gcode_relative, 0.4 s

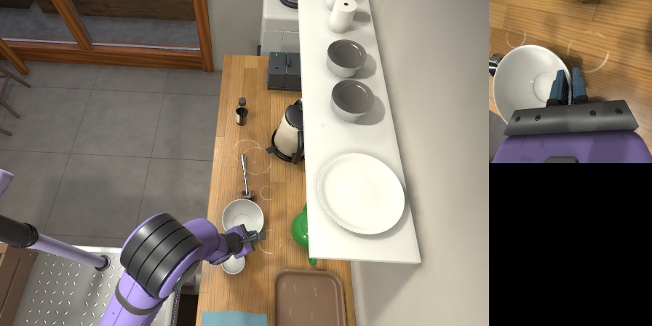R 594 350 60, 57 38 -73, 45 -89 -10, 11. Camera 556 121 1116, 0 44 -90, 100 5 2

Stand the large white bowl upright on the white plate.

G91 G1 X-0.2 Y-1.1 Z42.5 A0.2 B0.3 C-1.8 S0.3
